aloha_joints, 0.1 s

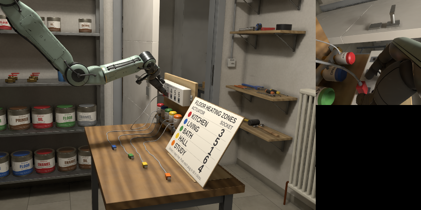R joints 21 33 73 38 -65 -99, 818 -171 227, 59 -29 -75, 49 87 5, 20, tips 19 28 148, 20 82 150, 8 53 84, -13 50 77. Torso joints 752. Base. Camera -440 -1237 504, 74 64 -21, 66 -75 3
[0.375, 0.584, 1.268, 0.656, -1.128, -1.722, 0.17, 0.019, 0.028, 0.148, 0.020, 0.082, 0.150, 0.008, 0.053, 0.084, -0.013, 0.050, 0.077, 0.752, 0.000, 0.000, 0.000]

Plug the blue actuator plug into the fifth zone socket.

[0.374, 0.513, 1.437, 0.613, -1.191, -1.637, 0.22, 0.019, 0.025, 0.149, 0.019, 0.086, 0.150, 0.008, 0.052, 0.087, -0.013, 0.048, 0.079, 0.752, 0.000, 0.000, 0.000]
